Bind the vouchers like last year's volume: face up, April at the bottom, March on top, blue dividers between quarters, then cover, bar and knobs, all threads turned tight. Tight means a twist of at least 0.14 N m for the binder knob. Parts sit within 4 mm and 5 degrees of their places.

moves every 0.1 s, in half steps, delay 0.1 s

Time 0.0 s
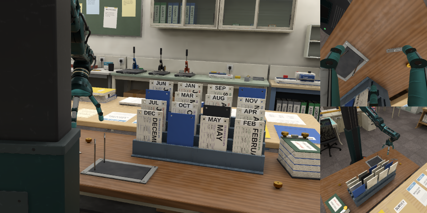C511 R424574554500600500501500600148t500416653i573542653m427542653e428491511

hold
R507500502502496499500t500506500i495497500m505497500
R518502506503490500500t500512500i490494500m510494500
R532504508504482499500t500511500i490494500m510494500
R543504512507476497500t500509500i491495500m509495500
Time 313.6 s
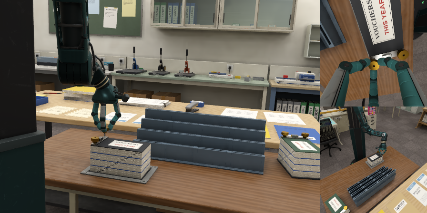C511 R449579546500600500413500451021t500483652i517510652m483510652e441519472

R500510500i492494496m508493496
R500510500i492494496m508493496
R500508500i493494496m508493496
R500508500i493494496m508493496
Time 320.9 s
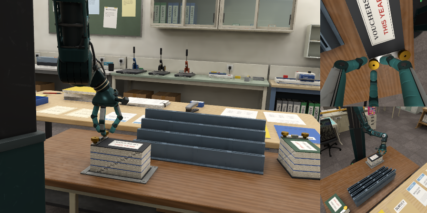C511 R450581546500600498416499445035t500474652i522513652m477513652e441518474

R500500500503394503500
R501500502504418502500
R501500502503458500500
R500500500501488502500
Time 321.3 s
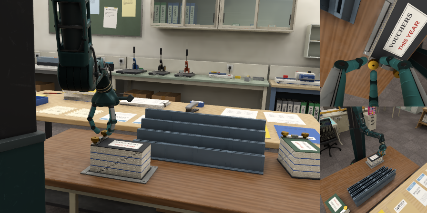C511 R450581546501600499468499405035t500474652i522513652m477513652e444522464

hold
hold
R500502500t500505500i496498500m503498500
R500504500
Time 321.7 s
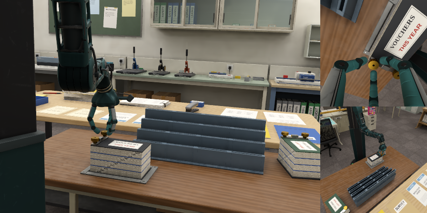C511 R450581546500600499470500405035t500474652i522513652m477513652e445522463

R500504500t500505500i496498500
Rt500505500i496498500m503498500
Rt500505500i496498500m503498500
Rt500505500i496498500m503498500
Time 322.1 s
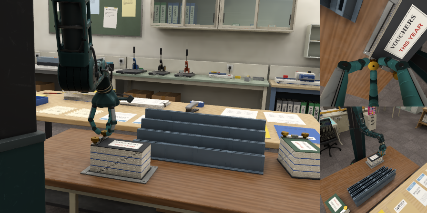C511 R450582546500600499470499405025t500480653i518510652m481511652e445522464

Rt500499500i499500500m504498501
R499502498500506500500t500503498i496498498m503498499
R499502498499540498500t500508496i491495495m508495496
R499502498499580498500t500510496i489494495m509495495
R500500500500602500500t500510496i490494495m509495495
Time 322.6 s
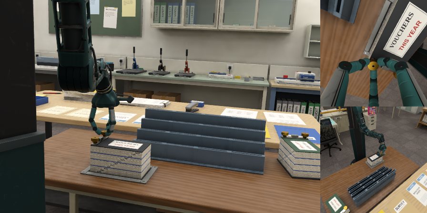C511 R450582546500600499459499409022t500481653i516509652m483510653e444522464

R500500500500608500500t500511496i489494495m510494495
R498500501499612498500t500511495i488493493m512493493
R498500501499612498500t500511495i487492493
R498500501499612498500
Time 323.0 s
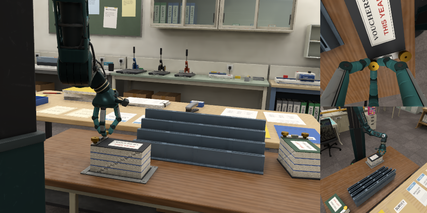C511 R450582546499600500407499464020t500482652i516509652m483510652e441518474

R500498503499612498500
R500498503499612498500i488493494
R501498502497612500500
R501498502498612501500
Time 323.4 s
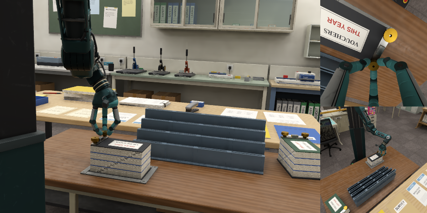C511 R449582546500600500410500544020t500482652i516509652m483510652e440509490

R503498503500612500500
R503498503500612500500
R503498500498614501500
R503498500500614503500
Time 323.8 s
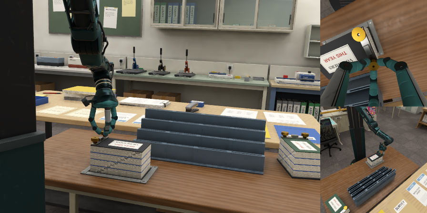C511 R449582546501600500471500596020t500482652i516509652m483510652e444498502

R504498502501614502500
R504498499500612500500
R504498499500612500500
R504498499501612502500
